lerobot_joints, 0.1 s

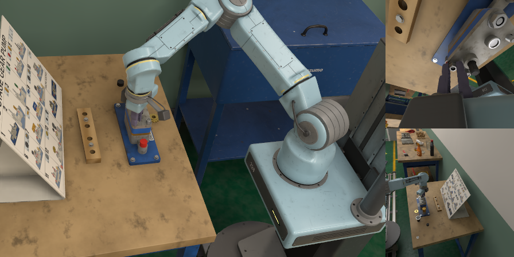R joints -115 -66 -99 106 -95 91 51, 527 -164 101, -1 0 -100, -67 -74 0, 12. Torso joints 525. Camera 821 788 1071, -32 -65 -69, -94 28 17
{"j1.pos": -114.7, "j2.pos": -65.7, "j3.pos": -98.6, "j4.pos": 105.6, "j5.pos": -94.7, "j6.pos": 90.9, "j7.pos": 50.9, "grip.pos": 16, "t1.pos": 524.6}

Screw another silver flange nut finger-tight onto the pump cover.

{"j1.pos": -114.5, "j2.pos": -66.6, "j3.pos": -97.8, "j4.pos": 105.2, "j5.pos": -95.8, "j6.pos": 92.0, "j7.pos": 75.9, "grip.pos": 0, "t1.pos": 524.7}
